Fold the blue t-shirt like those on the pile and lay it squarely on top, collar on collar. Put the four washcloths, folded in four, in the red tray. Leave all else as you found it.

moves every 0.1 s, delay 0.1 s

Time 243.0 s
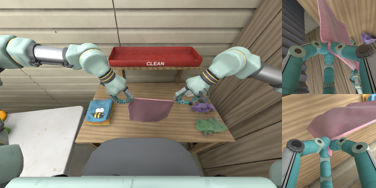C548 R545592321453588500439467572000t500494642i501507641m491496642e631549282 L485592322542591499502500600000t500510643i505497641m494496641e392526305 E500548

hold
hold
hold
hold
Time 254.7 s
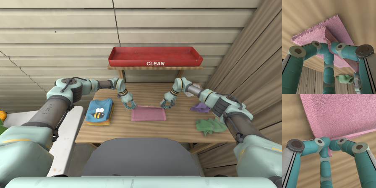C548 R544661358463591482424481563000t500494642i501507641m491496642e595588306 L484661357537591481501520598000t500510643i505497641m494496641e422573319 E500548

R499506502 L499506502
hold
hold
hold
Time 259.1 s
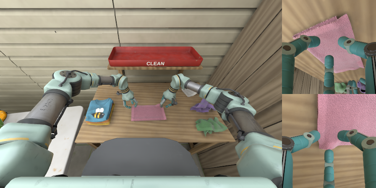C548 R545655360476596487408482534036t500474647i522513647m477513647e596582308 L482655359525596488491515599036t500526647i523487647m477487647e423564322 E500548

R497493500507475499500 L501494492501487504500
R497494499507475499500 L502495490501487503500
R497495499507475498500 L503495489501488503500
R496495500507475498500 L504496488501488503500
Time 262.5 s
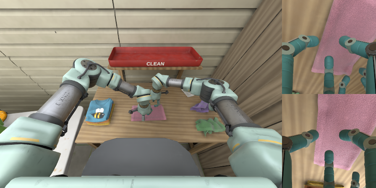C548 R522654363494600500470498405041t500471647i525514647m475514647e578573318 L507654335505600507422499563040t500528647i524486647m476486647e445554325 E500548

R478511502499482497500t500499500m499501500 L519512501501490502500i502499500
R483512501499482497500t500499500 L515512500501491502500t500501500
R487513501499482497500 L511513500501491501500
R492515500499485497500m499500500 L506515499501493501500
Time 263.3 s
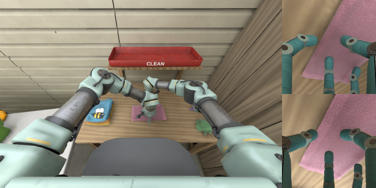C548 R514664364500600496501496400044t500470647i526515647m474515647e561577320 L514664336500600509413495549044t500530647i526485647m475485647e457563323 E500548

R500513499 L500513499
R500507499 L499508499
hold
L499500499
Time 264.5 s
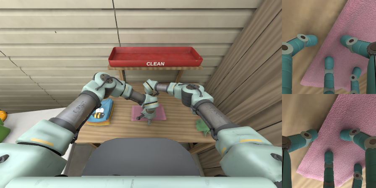C548 R514669364500600496502496400044t500470647i526515647m474515647e559581319 L514669336500600509413495549044t500530647i526485647m475485647e458568322 E500548

L500503499m499499499
R500500499i501501500m500501500 L500503499
R500501499i501501499
hold
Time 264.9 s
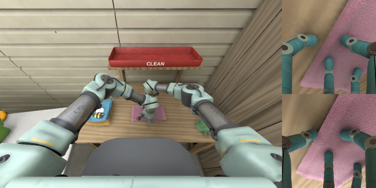C548 R514669365500600496502496400044t500470647i526515647m474515647e559582319 L514670337500600509413495549044t500530647i526485647m475485646e458569322 E500548

Lm498499501
Rt500504500i498499500m504499500 L499501499t500496500i496502500m502501501
R500500498
R500501498m503498500 Lt500499500i498501499m500500501
Rt500505498i495497499m506497498 L499502499t500488496i485509493m515509494
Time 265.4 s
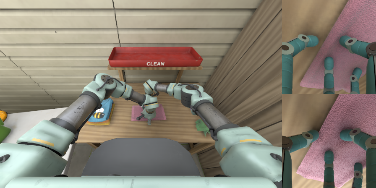C548 R514670365500600496501496400040t500473647i525515646m476514646e558582320 L514670337500600509413495549040t500528647i524486647m475485646e458569322 E500548

Rt500515494i483490493m518489492 Lt500478490i474515485m526515486
Rt500521490i475485486m526485485 Li475514486m526515486
R500500500t500514494i482489491m518488490 Lt500489496i489507495m513507494
Rt500504500i495496499m506496499 Lt500497500i497502501m505501500
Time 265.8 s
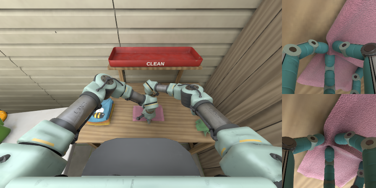C548 R514670364500600496502496400011t500486642i512507641m489507641e558582319 L514671337500600509413495549008t500515642i508495639m489496640e458570322 E500548

R500499500t500500502i500499502m501499501 L500500497t500500501i501499502m502499501
R500500500t500498502i502500502m499500502 Lt500500502i502499503m500498502
Rt500498502i502501502m498501502 L500502498t500501501i503498502m499497502
Ri503501502m497501502 Lt500501501i503498502m498497502
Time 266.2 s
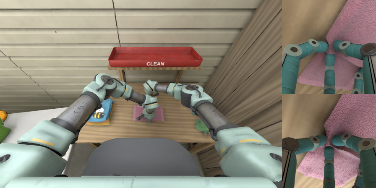C548 R514670365500600496501496400011t500486643i512507642m489507642e558582320 L514671337500600510413495549011t500516644i510495642m488495642e459570322 E500548

R500501499t500498501i503501502m497501502 L499502498t500501501i503498502m498498502
Rt500498501i503501502m496501502 Lt500502502i503498502m497498502
Rt500499502i502501503m497501503 Lt500501503i503498503m498498504
Rt500497502i504501503m495502503 Lt500499500i496502499m502500500
Rt500507497i493496497m506496497 Lt500488495i482510490m516508492
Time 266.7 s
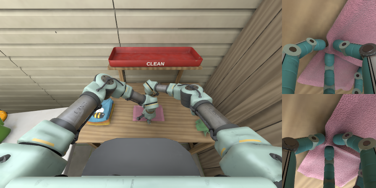C548 R514670365500600496501496400015t500483646i514509644m488508644e558582320 L515670337500600510413495549015t500516645i514492645m486493644e459570323 E500548

R500502498t500517491i482489489m518489489 Lt500480488i473516480m525514482
Rt500524486i474484481m526484481 L499502498t500479488i475514481m525514482
Rt500526482i470481473m531482473 Lt500474482i470517472m531516473
Rt500525482i470481472m531482472 Lt500473482i469517471m532517472
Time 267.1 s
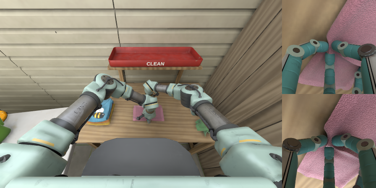C548 R514670364500600496501496400007t500489643i510507643m490506643e558582319 L514671337500600510413495549007t500514644i508496643m489496643e459570322 E500548

hold
Rt500525483i470481473 Lt500473482
hold
Li469518471
L500502497
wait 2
R501497500 L500498497
R501493499 L500493498
R501486499501500499500 L500486498
R500479498 L500479499499499499500
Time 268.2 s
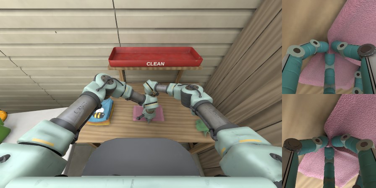C548 R514670364499600496502496400006t500490643i509508643m491506643e559582319 L514670337500600510413495549005t500513644i508496643m490496643e459569322 E500548

R500472497m531481472 L499472499
R499467496i470480472 L499467499499500500500
R499464496501501500500 L498464498500501500500
R500463495501502500500 L499463498500502500500
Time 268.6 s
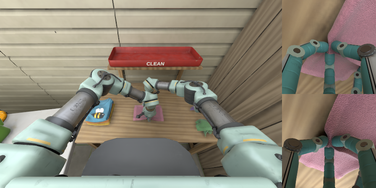C548 R514663364500600497502497400005t500490643i509507643m491506643e562577320 L514663337500600509413496549005t500513644i508496643m490496642e456564323 E500548

R500463495501503500500m531482471 L498463497501502500500
R499463495500503500500 L497463496501503500500
R499464495500503500500 L496463495501503500500
R499464495500503500500 L496464494501503500500
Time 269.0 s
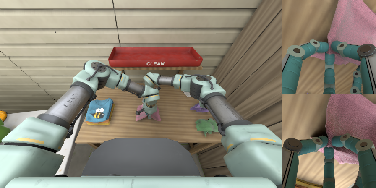C548 R514651363500600498499498400005t500490643i509507643m491506643e566569322 L514651336500600509414496551005t500513644i508495643m490496642e454555324 E500548

R499464495501503500500 L496464494501503500500
R500465494501504500500 L495465494501504500500
R499466494501506500500 L494466494502506501500
R500467493500509500500 L494468494502509501500e494471497
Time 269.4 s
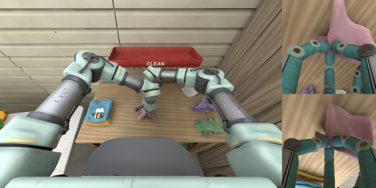C548 R514640361500600499496499400005t500490643i509507643m491506643e569562322 L513640335501599511416495554005t500513644i507495643m490496643e451546325 E500548

R500468493500513501500 L493469494502512501500e492473497
R500468492501515501500 L492470495502515501500e491472496
R500469491501517501500 L491469495502516501500e487474496
R501470491501517501500 L489470495502517501500
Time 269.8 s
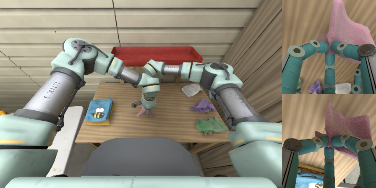C548 R514630360499600499483499401005t500490643i510507643m491506643e573556322 L511630334501599513423493563005t500513644i507495643m490496643e449536324 E500548

R502471490501517502500 L487471494501517501500
R502472489501517502500 L486472494502517501500
R502472488501517502500 L485472494502518501500
R502473488501517501500 L485473494502517501500
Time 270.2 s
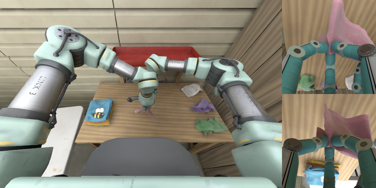C548 R514620357497600501465500406005t500490643i510507643m492506643e577551322 L507621332503599514436491576005t500513644i506495643m489497643e444528322 E500548

R502475488501516501500 L485475495502516501500m533516472
R501478490501515501500 L486479495502514501500
R501483491500512501500 L488484496501512501500
R501487493500509501500 L491487497501509501500
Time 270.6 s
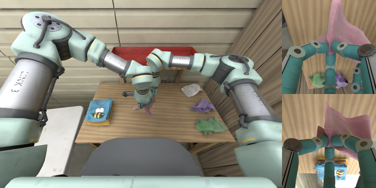C548 R515613354496600503448501414005t500490643i510506643m492506643e580548321 L503613331505599516451488587005t500513644i506495643m489497643e438521320 E500548

L494492497
Rm530481471
hold
hold
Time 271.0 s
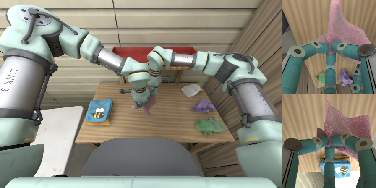C548 R515610352495600503442500419005t500490643i510506643m492506643e582547320 L500610331505598517458487590005t500513644i506495643m489497643e435518318 E500548

hold
hold
hold
hold
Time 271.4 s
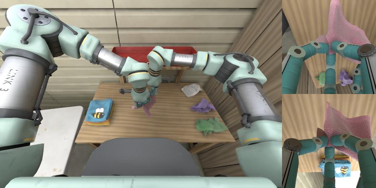C548 R515610352495600503442500419005t500490643i510506643m492506643e582547320 L500610331505598517458487590005t500513644i506495643m489497643e435518318 E500548

hold
hold
hold
hold
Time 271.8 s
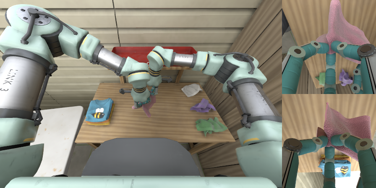C548 R515610352495600503442500419005t500490643i510506643m492506643e582547320 L500610331505598517458487590005t500513644i506495643m489497643e435518318 E500548

hold
hold
hold
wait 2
R500494497501502500500 L498495499501503500500
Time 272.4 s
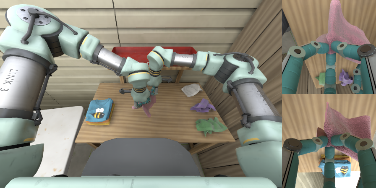C548 R515610352495600503442500419005t500490643i510506643m492506643e582547320 L500610331505598517458487590005t500513644i506495643m489497643e435518318 E500548

R500489494502505501500 L497489499502505501500
R500481491503508502500 L494482499504509502500
R499475488505511503500 L492475499505511503500
R499468487506514504500 L490469500506515503500
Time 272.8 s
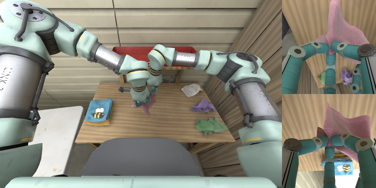C548 R516606351495600506438501422005t500490643i511506643m492506643e583546319 L499607331505598519464484592005t500513644i505495643m489498643e434516317 E500548

R499464487506517504500 L488464502507517503500
R499461489507519504500 L487461503508518504500e485470482
R499461490507519505500 L488460505508519504500e485470480
R499460492507519505500 L488460506508519504500
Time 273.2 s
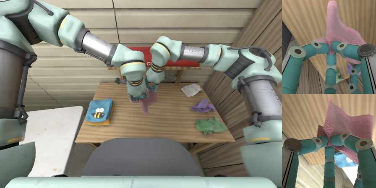C548 R515595348492599514424503435005t500490643i511505643m493506643e586541318 L496596332506597526482476595005t500513644i505495643m488498643e430508313 E500548

R499460493507519505500 L489460507508519504500
R499459495507519505500 L490460508508519504500
R498460495507518505500 L490460508508519504500
R499460497508517505500 L491460509509518504500
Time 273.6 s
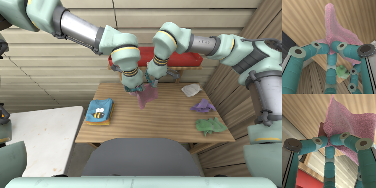C548 R515583346490597524412503453005t500490643i511505643m493506643e588535316 L492583335508594533504467594005t500513644i504495642m487499643e425499306 E500548

R498461498509516505500 L492460510510516504500
R499460500510514506500 L493460511511514505500
R498460502511511506500 L493460514511512505500
R498460506512510506500 L494460517512511505500
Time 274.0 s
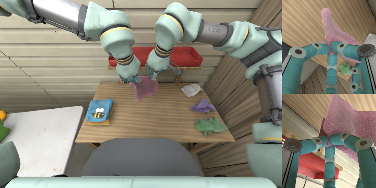C548 R515570346490593535405501469005t500490643i511504643m493506643e589528315 L490570339510591541522458588005t500513644i503495642m487500642e420493300 E500548

R498460509512510506500 L494460520512510505500e496484484
R497461513512510506500 L494460523513510505500
R497460515512509506500t500525482 L494460525513510506500
R496461518513509506500 L495460527513510506500t500473481
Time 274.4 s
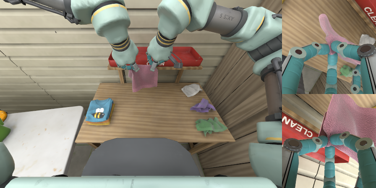C548 R514558350488587548402498479005t500490643i511504642m493506643e588522313 L488558346510585552534448578005t500513644i503495642m487500642e418488294 E500548

R496461519513509506500 L495461529513510505500
R496463520512509506500 L496463529512509505500
R497467519510508505500 L497467527511508504500
R497473516508506504500 L498473521509506504500
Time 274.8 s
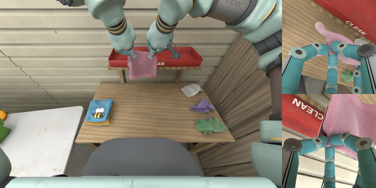C548 R513546357488579560401494489005t500490643i511504642m493506643e587517312 L487546356512578561545441566005t500513644i503495642m487501642e417485291 E500548

R498479512507505503500 L498480515507505503500
L499488509
R499493502
hold
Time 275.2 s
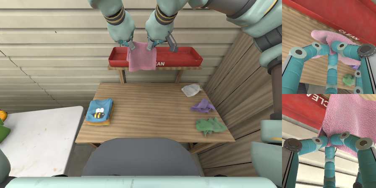C548 R512540361489574566401491493005t500490643i511504642m493506643e585514311 L486540362513574566551438560005t500513644i503495642m487501642e417484290 E500548

R500498499 L500498499
hold
hold
hold
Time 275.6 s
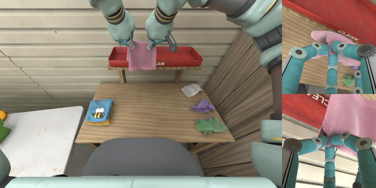C548 R512539362489574567401491494005t500490643i511504642m493506643e585514311 L486540362513574566551438559005t500513644i503495642m487501642e417484290 E500548

hold
hold
R501499498
hold
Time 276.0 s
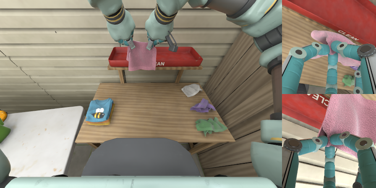C548 R512539362489574566401491494005t500490643i511504642m493506643e585514311 L486539362513574566551438559005t500513644i503495642m487501642e417484290 E500548

hold
hold
hold
B500503500
B500513500
